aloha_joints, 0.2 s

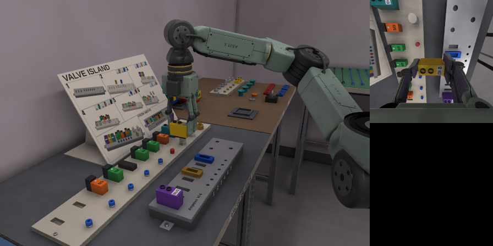R joints 67 111 -71 101 -66 103 130, 673 -92 126, 0 -1 -100, -100 0 0, 53. Torso joints 576. Base. Camera 333 535 425, 43 -82 -38, -89 -46 -2
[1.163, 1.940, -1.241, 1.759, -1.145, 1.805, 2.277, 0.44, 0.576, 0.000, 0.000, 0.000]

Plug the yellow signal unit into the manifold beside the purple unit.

[1.132, 1.961, -1.219, 1.854, -1.089, 1.771, 2.411, 0.36, 0.576, 0.000, 0.000, 0.000]
